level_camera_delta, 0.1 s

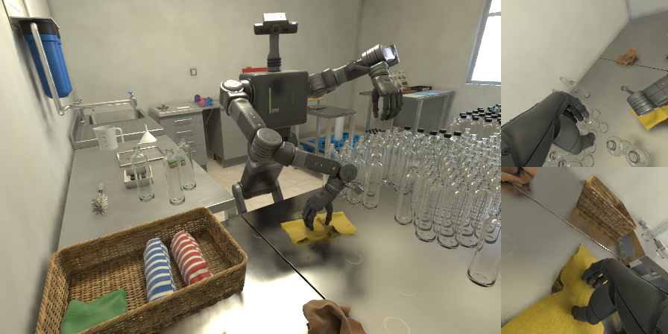R 233 589 843, 0 100 0, -94 0 -33, 51, tips 15 13 125, 21 80 126, 4 79 125, -13 77 122, -28 78 109. L 459 212 957, 0 100 0, -17 0 99, 31, tips 15 -24 124, 21 -70 125, 4 -70 125, -12 -71 121, -27 -72 110. Base. Camera 604, -2 38 93, 100 4 0

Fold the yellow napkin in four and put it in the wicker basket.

R499503500500500500470t502523496i500489498m500494499r500497500l500497500 L500500500500500500501t500500500i500501500r500500500l500500500 B500500500
